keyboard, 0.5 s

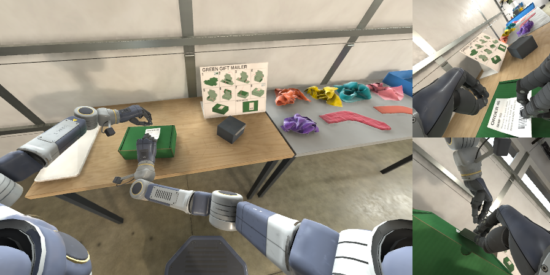R -269 514 429, -10 48 87, -8 -88 47, 0, tips 15 39 124, 24 50 126, 6 51 124, -10 43 57, -22 41 52. L -279 481 515, 36 88 30, -68 47 -56, 0, tips 16 -41 123, 23 -50 125, 7 -50 125, -10 -41 60, -22 -40 55. Base. Head 0 49. Camera 1402, 0 75 66, 100 0 0

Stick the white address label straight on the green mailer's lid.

R> a4 f1 s1 e3 j1
